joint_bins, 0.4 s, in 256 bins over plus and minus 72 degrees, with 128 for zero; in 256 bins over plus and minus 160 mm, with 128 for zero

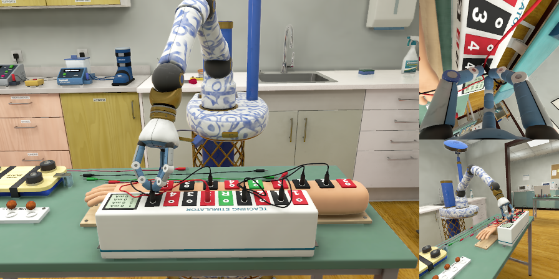R joints 12 47 -2 82 3 21 -3, 715 -159 957, 50 -12 -86, 83 -20 51, 8, tips 0 -19 146, 8 3 143, -7 4 142. Torso joints 581. Base. Camera 1356 -24 1297, -94 -1 -34, -1 100 -2

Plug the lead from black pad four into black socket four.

128 128 128 128 128 129 128 35 128 129 129 144 137 137 111 137 138 128 128 128 128
